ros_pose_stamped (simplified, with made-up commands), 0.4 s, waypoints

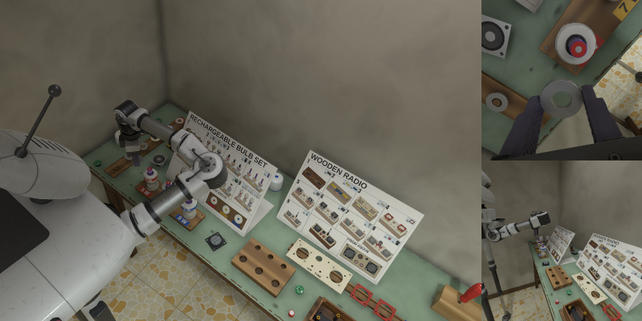R 566 252 158, 0 0 -100, -64 -77 0, 42. Base. Camera 35 -566 1199, 56 37 -74, 62 -78 7
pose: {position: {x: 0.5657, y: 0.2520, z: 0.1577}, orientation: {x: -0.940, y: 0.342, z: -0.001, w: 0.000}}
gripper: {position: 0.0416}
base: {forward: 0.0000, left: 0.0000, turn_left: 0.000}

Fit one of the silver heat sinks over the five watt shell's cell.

pose: {position: {x: 0.5691, y: 0.2250, z: 0.1587}, orientation: {x: -0.940, y: 0.342, z: -0.001, w: -0.003}}
gripper: {position: 0.0316}
